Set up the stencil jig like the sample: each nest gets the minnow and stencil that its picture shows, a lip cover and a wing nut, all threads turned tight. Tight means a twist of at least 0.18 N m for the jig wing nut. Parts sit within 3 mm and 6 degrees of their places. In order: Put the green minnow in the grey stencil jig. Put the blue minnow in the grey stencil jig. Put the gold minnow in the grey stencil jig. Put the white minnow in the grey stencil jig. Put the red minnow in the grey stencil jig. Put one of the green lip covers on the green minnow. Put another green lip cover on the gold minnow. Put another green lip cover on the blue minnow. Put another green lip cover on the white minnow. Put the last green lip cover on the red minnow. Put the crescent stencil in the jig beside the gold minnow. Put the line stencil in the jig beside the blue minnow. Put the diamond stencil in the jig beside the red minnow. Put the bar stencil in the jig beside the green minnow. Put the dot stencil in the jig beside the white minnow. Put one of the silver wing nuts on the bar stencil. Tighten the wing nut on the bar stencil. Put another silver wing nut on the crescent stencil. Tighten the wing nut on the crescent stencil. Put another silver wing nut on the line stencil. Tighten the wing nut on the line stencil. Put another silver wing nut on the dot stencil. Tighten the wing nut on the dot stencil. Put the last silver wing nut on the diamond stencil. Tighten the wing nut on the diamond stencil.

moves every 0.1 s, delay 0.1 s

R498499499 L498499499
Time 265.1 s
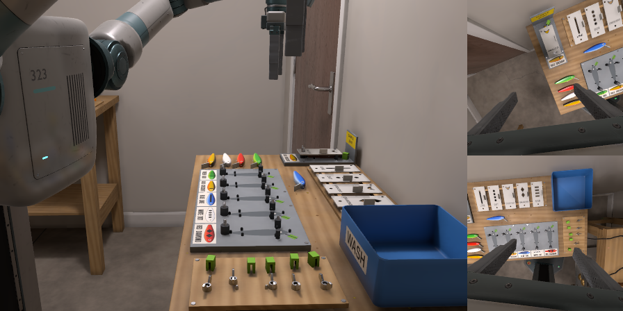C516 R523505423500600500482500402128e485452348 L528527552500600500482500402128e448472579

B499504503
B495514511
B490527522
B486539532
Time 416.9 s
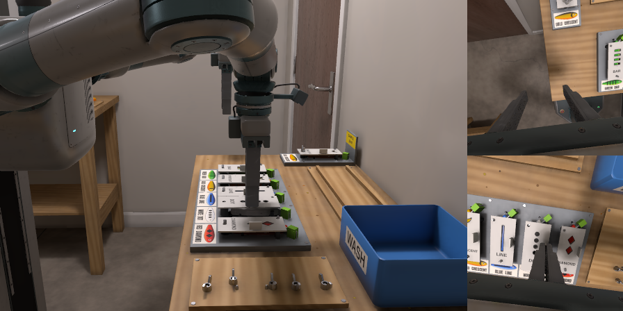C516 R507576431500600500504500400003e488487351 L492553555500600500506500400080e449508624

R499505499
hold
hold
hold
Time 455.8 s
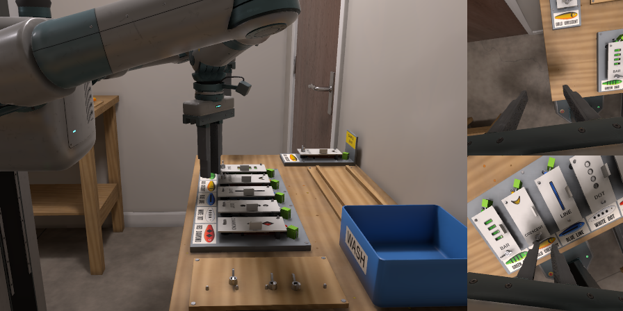C516 R485576476500600499444500417027e505484397 L492553555500600500506500400080e449509624

R520499497501492500500
R517499494
R512499496500497500500
R506500499
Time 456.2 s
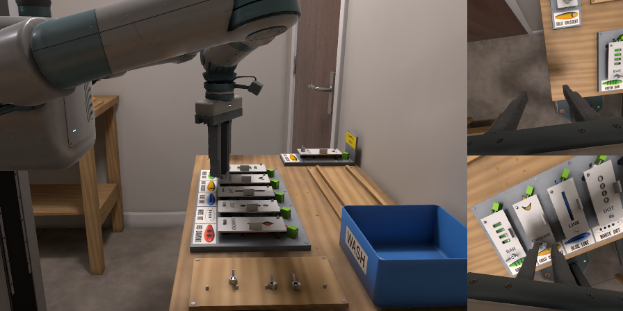C516 R490576476500600500451500413027e505485396 L492553555500600500506500400080e449508624

hold
hold
hold
R499499499
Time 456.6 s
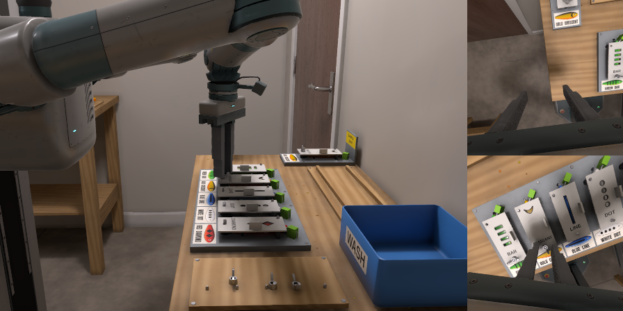C516 R492576476500600500452500412027e505485396 L492553555500600500506500400080e449508624

hold
R499499499500500499493
hold
hold
R499499499501500500493
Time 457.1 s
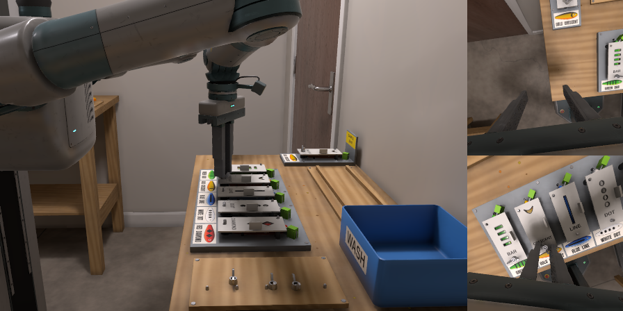C516 R492576476500600500452500412021e505485396 L492553555500600500506500400080e449508624

hold
R500499499500500500495
R499499499500500500500
R499499500500500500497
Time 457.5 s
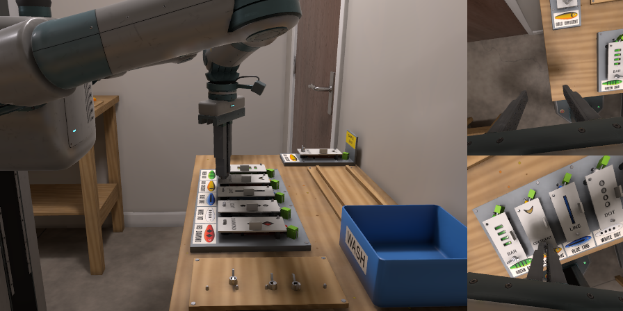C516 R492576476500600500452500412007e505485396 L492553555500600500506500400080e449508624

hold
hold
R499499499500511500500
R499499499500530500497
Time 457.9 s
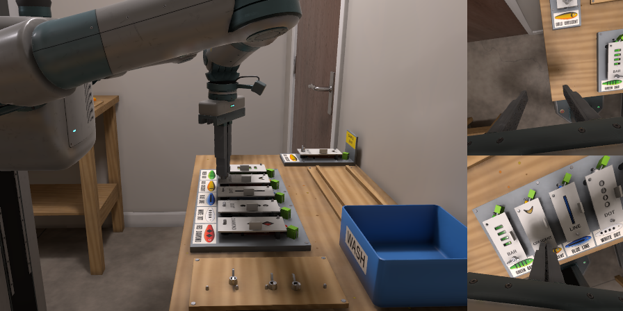C516 R492576476500600500452500412003e505485396 L492553555500600500506500400080e449508624

R499499499500547500500e498492502
R499499499500558500500
R499499499500561500504
R499499499500563500500e497489503
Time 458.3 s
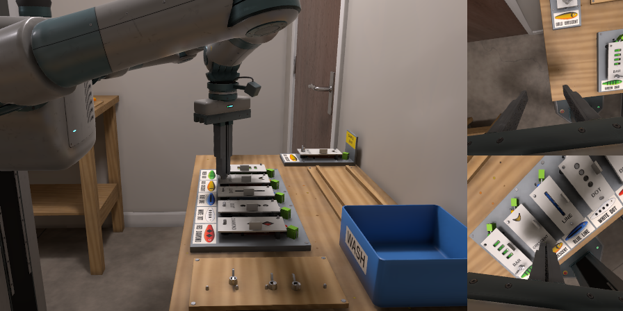C516 R492576476500600500420500440002e505483397 L492553555500600500506500400080e449508624

R499499499500553500500
R499499499500534499500
hold
hold
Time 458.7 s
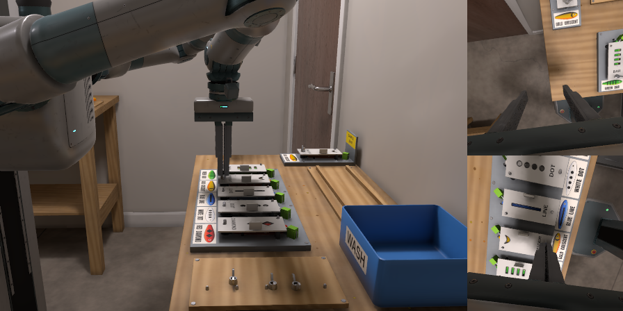C516 R492576476500600500400500495003e504480397 L492553555500600500506500400080e449508624

hold
hold
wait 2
R498499499500502500513
hold
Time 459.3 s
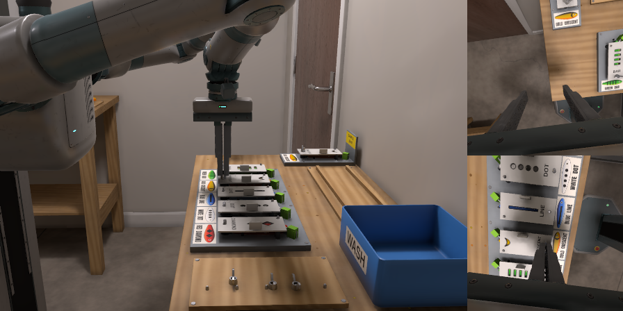C516 R492576476500600500400500499003e504479398 L492553555500600500506500400080e449508624

hold
hold
hold
hold
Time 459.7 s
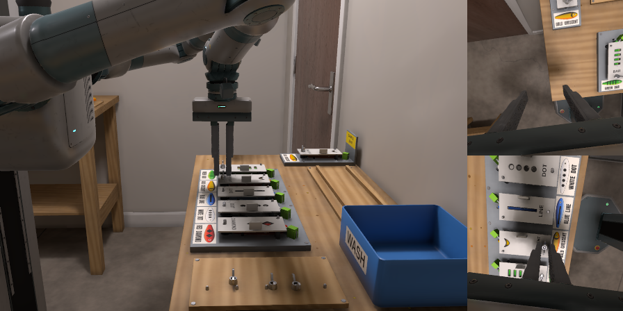C516 R491576476500600500400500501016e504479398 L492553555500600500506500400080e449508624

R500492499
R500485497
R500483484
R501485467
R502491450
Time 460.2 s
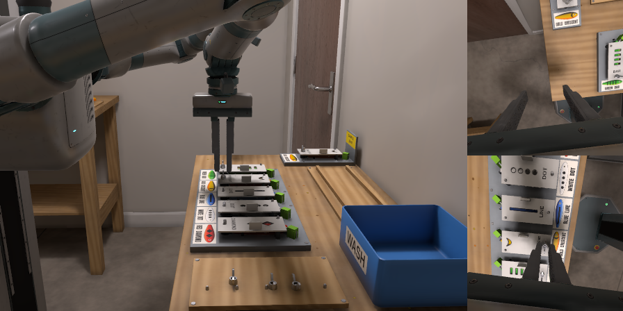C516 R492573475500600500400500501016e503477396 L492553555500600500506500400080e449508624

R503495439500499500500e484502437
R503498433e479503432
R503499432500499500500e474504430
R503499431e470508431
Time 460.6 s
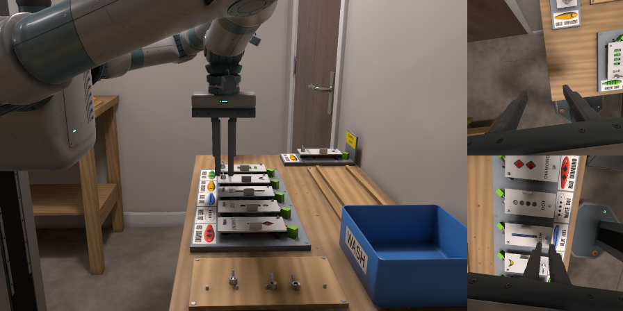C516 R493570457500600500400500500016e498477376 L492553555500600500506500400080e449509624

R503499431e467512433
R503500431499499501500e464513435
R503500431e459513435
R503500431e455514438
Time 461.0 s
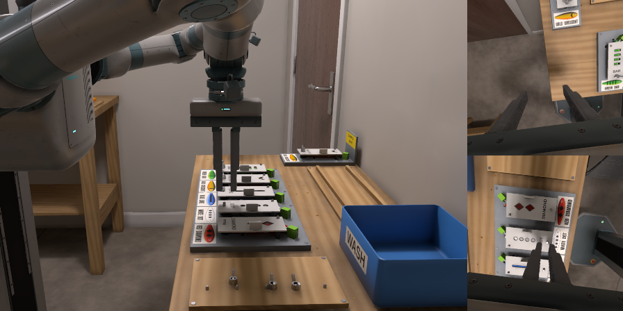C516 R495570435500600500400500500016e487480353 L492553555500600500506500400080e449509624

R503499431e452517442
R503499432500499500500e449519445
R503499432e448520450
R503499431e447521455
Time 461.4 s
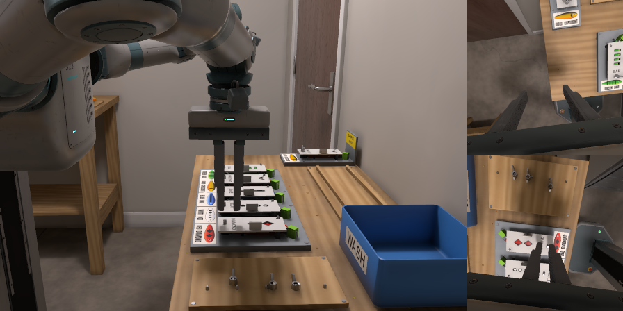C516 R496570412500600501400500499016e471485332 L492553555500600500506500400080e449509624

R503501432499499500500e449522461
R503505436e453523467
R503510443e460523474
R502515459e473517483
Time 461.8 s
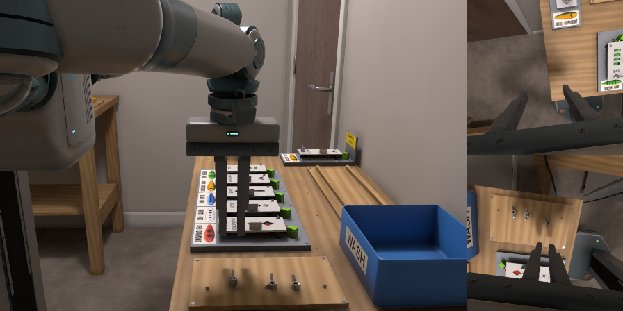C516 R498571390500600501400500498016e453493318 L492553555500600500506500400080e449509624

R500518476e487514491
R500513490e497507497
hold
hold
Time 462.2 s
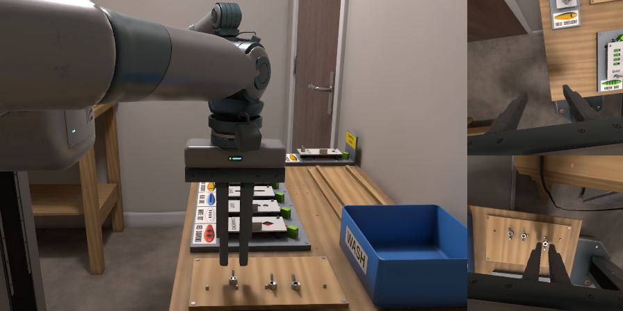C516 R499576379499600501400500497016e446498313 L492553555500600500506500400080e449508624

hold
hold
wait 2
R499499502
hold
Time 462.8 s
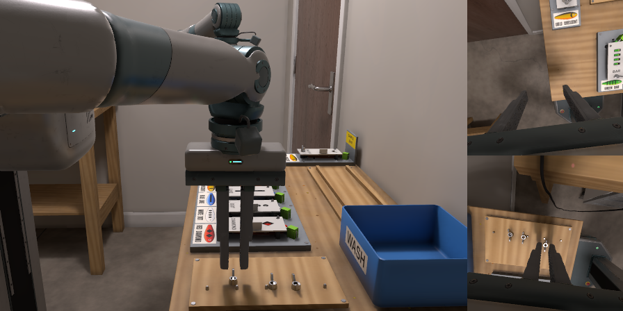C516 R499577379500600500400500498016e446498313 L492553555500600500506500400080e449508624

hold
hold
hold
R498503500
R498506501500501499500
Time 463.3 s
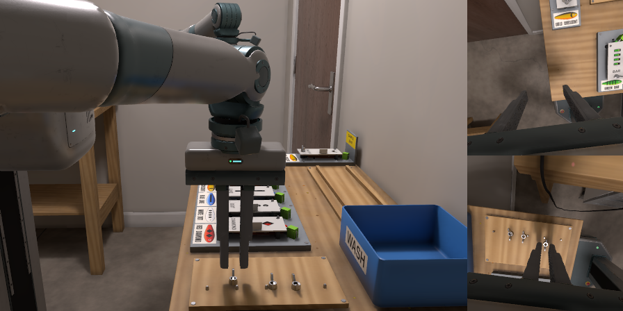C516 R499577379500600500400500498016e446498313 L492553555500600500506500400080e449508624

R498509500
R499510500
R499509500500501500500
R499507500
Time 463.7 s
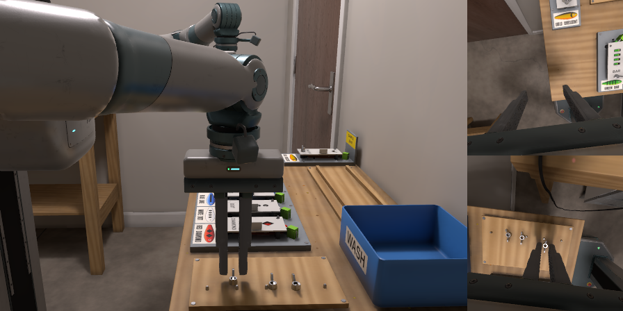C516 R498580379500600500400500498016e446499313 L492553555500600500506500400080e449508624

R499504500
hold
hold
R499500500500500500484
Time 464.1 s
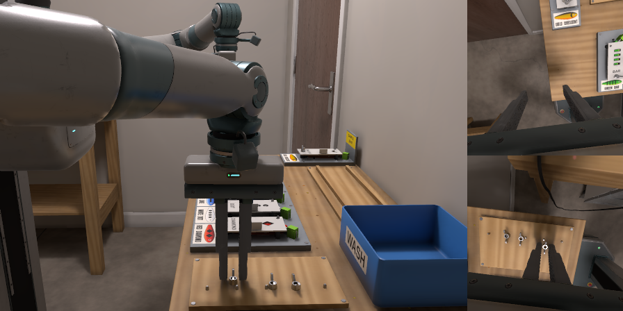C516 R498581379500600500400500499016e447500313 L492553555500600500506500400080e449508624

hold
hold
hold
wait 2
R499491500
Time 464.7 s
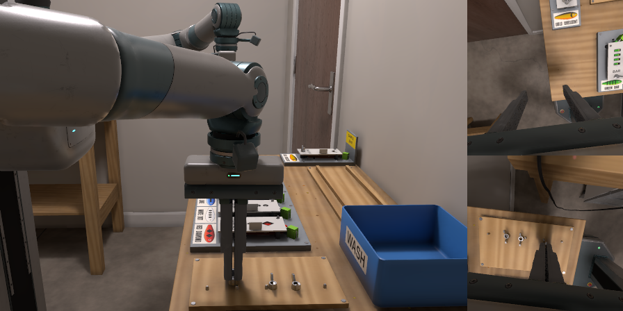C516 R498581379500600500400500499002e447500313 L492553555500600500506500400080e449508624

R499483502
R498470511500498500500
R497464524500496500500e515479511
R496470541500494500500e530473521
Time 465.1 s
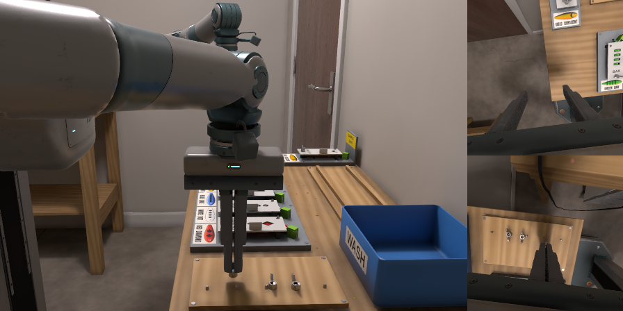C516 R498577380500600500400500499002e447498313 L492553555500600500506500400080e449508624

R495481556500493500500
R494492566500493500500
R494497570500493500500e557476545
R494499571501493500500e557479551
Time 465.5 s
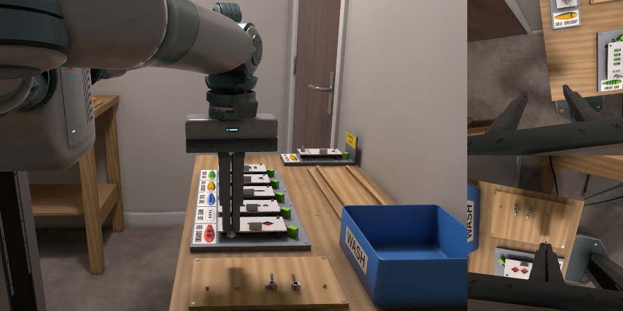C516 R497569396500600499400500491002e459490322 L492553555500600500506500400080e449509624

R494499571501493500500e555480554
R493499571501493500500e552482557
R493500571501492500500e550485562
R493500571501492500500e546487565
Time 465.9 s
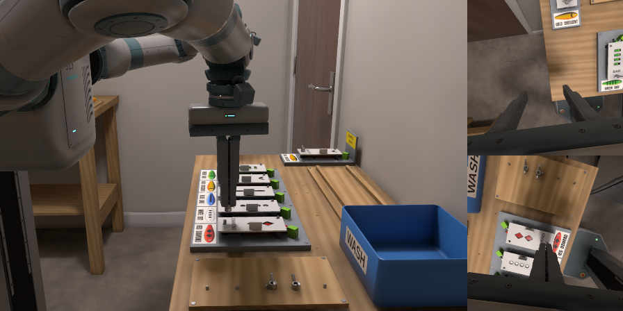C516 R495569420500600499401500484002e477482340 L492553555500600500506500400080e449508624

R493500570501493500500e542490567
R494500568501493500500e537493567
R494500563501494500500e531495563
R495504548501495500500e523500549
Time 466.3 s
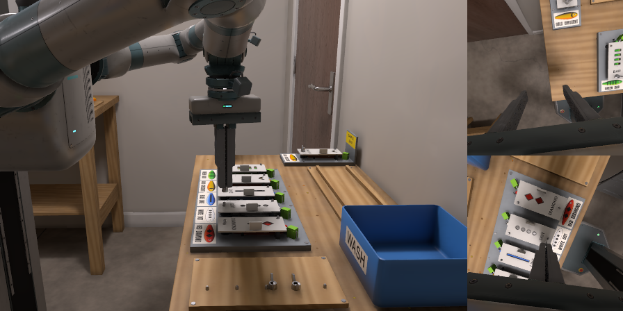C516 R494569443500600499403500475002e492478362 L492553555500600500506500400080e449509624

R496507532501496500500
R498507516
hold
hold
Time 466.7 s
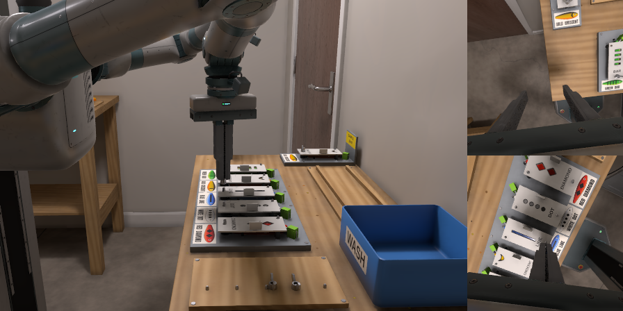C516 R492571456500600499404500470002e498478376 L492553555500600500506500400080e449508624

hold
hold
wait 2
R499500498
R499500497
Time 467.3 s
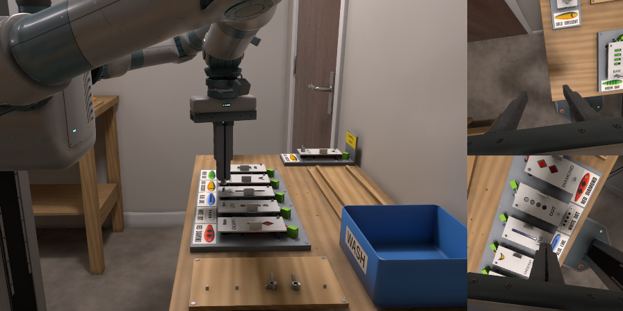C516 R492572457500600500405500470002e498478376 L492553555500600500506500400080e449508624

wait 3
R499499499
hold
hold
R499501499
R499503499
